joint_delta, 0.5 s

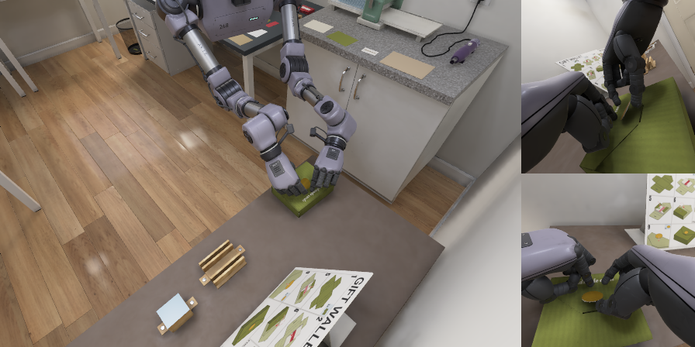R joints 36 -14 78 -2 -69 29, 692 -101 55, 14 47 -87, 96 -27 1, 16, tips 15 24 125, 22 66 125, 5 44 74, -11 40 66, -27 38 59. L joints 44 -18 57 38 -53 -52, 714 -64 48, 30 -43 -85, -56 64 -53, 0, tips 21 -44 80, 20 -47 124, 5 -44 75, -11 -40 66, -27 -37 60. Torso joints 443. Base. Camera 1095 -438 765, -56 28 -78, 47 88 -2

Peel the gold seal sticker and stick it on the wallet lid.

R502501497501501500499t500502499i500500500m500500500r500500500l500500500 L500500499500501499500t501500501i500498501m500500500r500500500l500500500 B500500500
